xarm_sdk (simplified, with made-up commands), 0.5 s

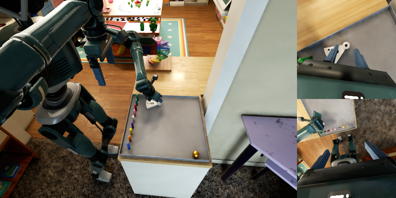R 332 -120 469, 0 0 -100, 0 -100 0, 110. L 487 124 74, 31 39 -87, 77 -64 -1, 49. Base. Camera 531 -546 801, -10 67 -74, 99 10 -4
right.set_servo_cartesian([331.7, -120.0, 469.1, -180.0, 0.0, 0.0])
right.set_gripper_position(850)
left.set_servo_cartesian([487.3, 123.9, 74.5, -179.1, -29.9, 50.0])
left.set_gripper_position(380)
base.move(0.0, 0.0, 0.0)

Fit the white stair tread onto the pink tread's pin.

right.set_servo_cartesian([331.8, -120.2, 469.2, -180.0, 0.0, 0.0])
left.set_servo_cartesian([502.1, 141.8, 32.2, -179.2, -29.9, 50.0])
left.set_gripper_position(319)
base.move(0.1, -0.1, 0.0)
